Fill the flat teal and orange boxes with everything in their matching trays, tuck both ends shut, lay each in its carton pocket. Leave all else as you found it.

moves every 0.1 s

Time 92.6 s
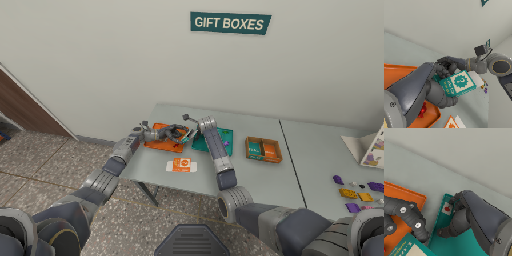C549 R510656377478598503533504594052t516501625i515594625m506543575r490540566l478539560e534623276 L490641359586515452451502413053t516488625i523420626m507421625r490457556l478459551e425615287 E500549

R498500490
R498500491 Lt499489499i500503499m499507499
R498500492i500498501
R499496495
R501492498
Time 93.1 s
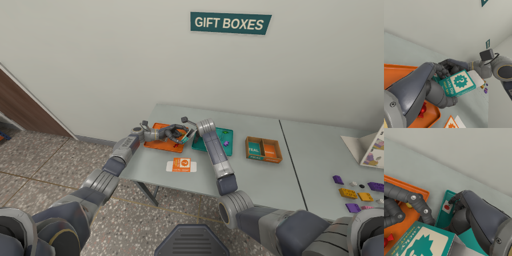C549 R509656373478598503533505594052t516501625i515592626m506543575r490540566l478539560e535625274 L490641359586516452451502413053t515488625i523420625m506421625r490457556l478459551e425615287 E500549

R503486504i500499500
R505484507i500501500
R503488506
hold
R501499499
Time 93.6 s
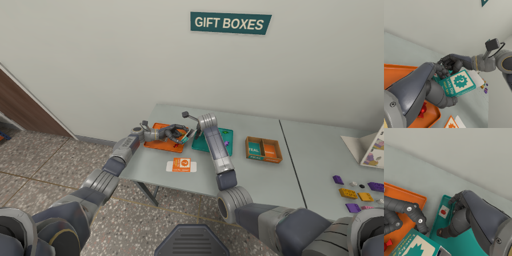C549 R510651376478598503533505594052t516501625i515593626m506543575r490540566l478539560e534623277 L490641359586516452451502413053t515488625i523420625m506421625r490457556l478459551e425615287 E500549

hold
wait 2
R500500501t500503498i500496496 L499499498
R501501502501501500500t500508492i500491489 L497499497
R501501502502501500500t500511485i501489484 L495499496
R501502502502501501500t500511485i501489486 L494499495
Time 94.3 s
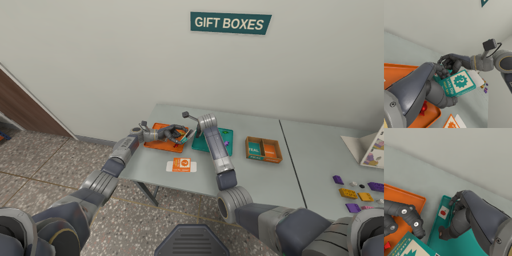C549 R510651376478598504533504594038t516510617i515582615m506543575r490540566l478539560e534623276 L488641358586516452451502413053t515488625i523420625m506421625r490457556l478459551e424615286 E500549

R501501502t501509490i501493494 L493499495
R502501502502501501500t499506498i500495498m500500499r500500499l501500499 L493499495
R502501503t500503498i500500499m500501500 L493499495
R502502503502501501500t500502498i500499498 L494499495
R501501503t501501498i500499499 L496499496
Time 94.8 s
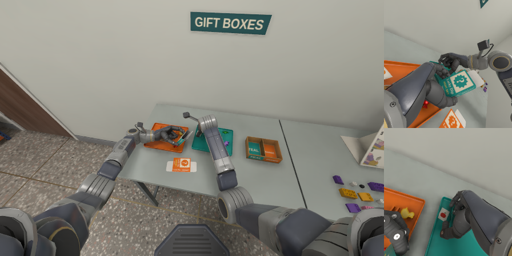C549 R510652379477597507535501594025t516519607i516575608m506544574r490540566l479539559e535623276 L484641356586516452451502413053t515488625i523420625m506421625r490457556l478459551e423616283 E500549

R501502502r500500501 L497499498
R501501502502501501500m500499500
R501501502 L500499499
hold
R501499500
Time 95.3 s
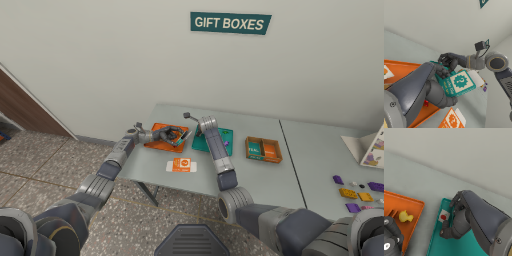C549 R510653380476597509536500593024t516520606i516574607m506543574r490540566l479539559e535623276 L483641356586516452451502413053t515488625i523420625m506421625r490457556l478459551e422616283 E500549

hold
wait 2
R500507499
R499514500
R499516500
R500513500
